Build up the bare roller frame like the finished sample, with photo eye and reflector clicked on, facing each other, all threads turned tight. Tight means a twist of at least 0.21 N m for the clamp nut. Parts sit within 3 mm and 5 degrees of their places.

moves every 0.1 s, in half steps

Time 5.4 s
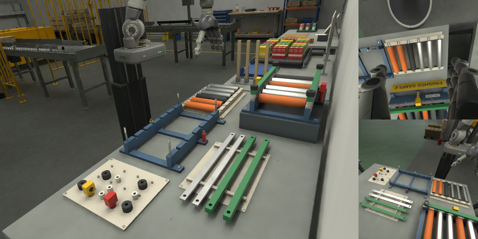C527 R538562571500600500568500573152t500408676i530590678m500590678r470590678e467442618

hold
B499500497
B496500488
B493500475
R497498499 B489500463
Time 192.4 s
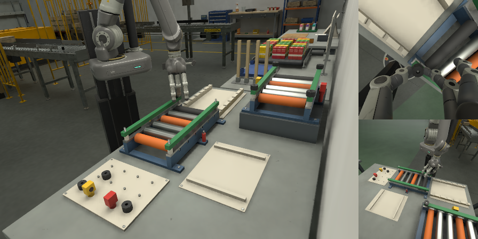C527 R494602527500600495513495401022t500475675i530595676m500521678r470594676e453444541

Rt500499500i500501500m500499500
Rt500498500m500501500
Rt500497500m500502500
Rt500497500m500503500
Rt500495500i500508496m500506500r500509496
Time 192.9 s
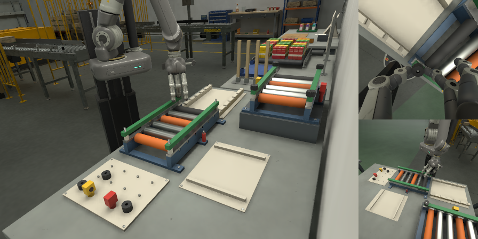C527 R493603527500600495511495401030t500472675i530596676m500525678r470594676e453444541

Ri500517491m500506499r500516491
Rt500498500i500520488r500517491
Rt500499500i500516489m500502500r500516490
Ri500512491r500513491
R500488500i500509492r500512491
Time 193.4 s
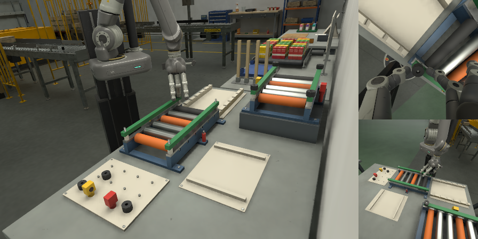C527 R493602527500600495511495401038t500469675i530620661m500530678r470617663e453444541

R499468498r500509493
R499460484i500502498
R495464458i500505496
R494474428i500505496
R494486408i500505496
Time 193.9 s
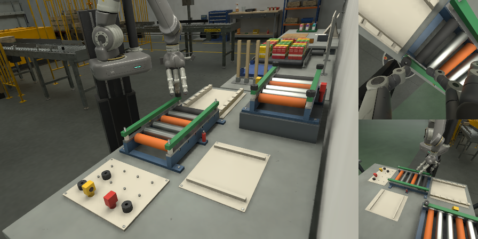C527 R492594518500600495511495401038t500469675i530623658m500530678r470625657e444440539

R491494396500498500500i500501499
R487498391
R487500391498496501500
R485500392498496501500
R483500392498496501500
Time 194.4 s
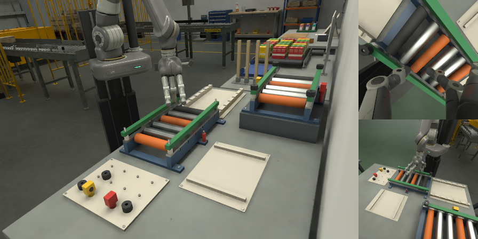C527 R488593486500600495514495401038t500469675i530624657m500530678r470625657e445443527

R483500392497496499500
R481500393498496501500
R480500395498496501500
R481500393497496499500
R479498393500496500500
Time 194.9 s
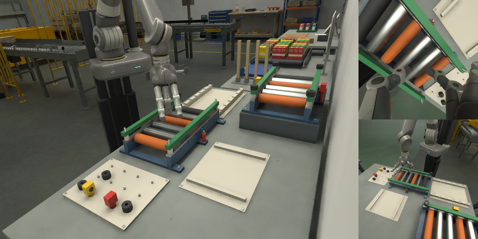C527 R483593456501600495519495402038t500469675i530624657m500530678r470625657e446447513

R475498395500496500500
R475500395497496499500
R474500395497496499500
R473500393498496501500
R471500394498496501500
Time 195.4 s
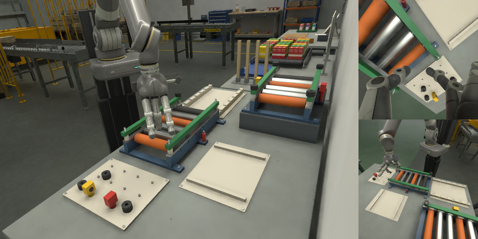C527 R475593427501600495523495403038t500469675i530624657m500530678r470625657e445455497

R472500396498496501500
R470500398499496498500
R468500397499496498500
R465502396498496501500
R464504398498494501500
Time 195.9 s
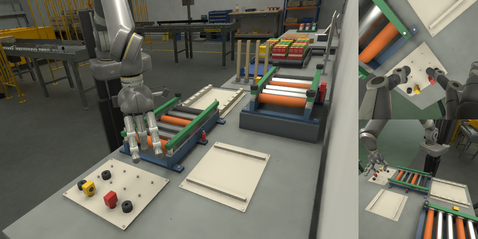C527 R466594399501600495527495404038t500469675i530624657m500530678r470625657e441467481

R465510400
R463522401497496499500
R464540406
R468558418497498499500
R473574435
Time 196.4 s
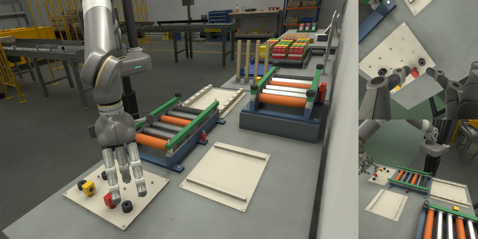C527 R456604374502600496530495405038t500469675i530624657m500530678r470625657e437487464

R482586455498498501500
R490580474
R496562489
R501536497
R503514501
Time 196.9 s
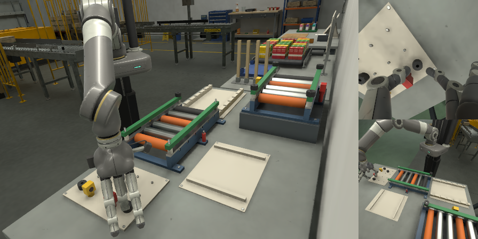C527 R454620369501600496531495405038t500469675i530624657m500530678r470625657e436504457

hold
R500500500
hold
R501508502
R503524501
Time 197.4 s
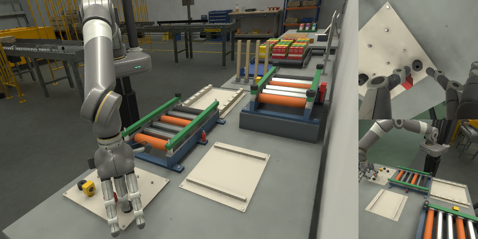C527 R454621369501600495531495405038t500469675i530624657m500530678r470625657e436504457

R503534501
R503532501499500498500
R500518500
R498508501
hold
Rt500499501
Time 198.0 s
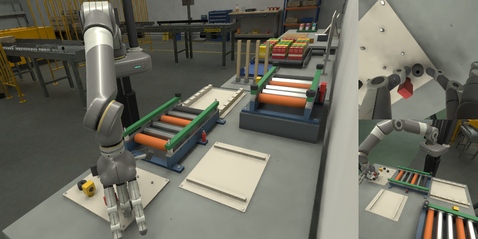C527 R455627369502600495531494405038t500469675i530624657m500530678r470625657e436508456

hold
Rt500507501m500492500
Rt500502500m500496499
Rt500510497i500497503m500485495r500497502
Rt500518494i500493506m500474490r500494505
Rt500523491i500493506m500468486r500492507
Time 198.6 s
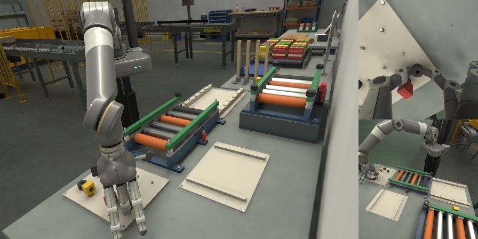C527 R455627369502600495531494405022t500474675i530621661m500520676r470621660e436508456

Ri500492506r500492506
R500490500t500521492i500492506m500472488r500492506
R500470500i500492506r500492506
R503446501i500492505r500492505
R504426507i500492505m500471487r500492505
